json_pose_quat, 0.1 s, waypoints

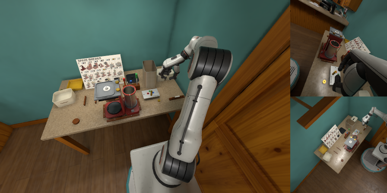R 585 -182 276, -10 6 -99, 37 93 2, 6, tips 24 47 155, 25 87 157, 9 61 105, -14 57 94, -31 56 85. Base. Camera 16 137 827, 62 -15 -77, -24 -97 0
{"arm": {"position": [0.585, -0.182, 0.276], "rotation": [0.053, -0.189, -0.980, -0.018], "gripper": 0.006, "thumb": [0.024, 0.047, 0.155], "index": [0.025, 0.087, 0.157], "middle": [0.009, 0.061, 0.105], "ring": [-0.014, 0.057, 0.094], "little": [-0.031, 0.056, 0.085]}, "base": [0.000, 0.000, 0.000]}

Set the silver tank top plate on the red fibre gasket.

{"arm": {"position": [0.610, -0.157, 0.244], "rotation": [0.041, -0.142, -0.989, -0.015], "gripper": 0.005, "thumb": [0.025, 0.046, 0.155], "index": [0.025, 0.086, 0.157], "middle": [0.009, 0.062, 0.105], "ring": [-0.014, 0.057, 0.093], "little": [-0.030, 0.056, 0.084]}}
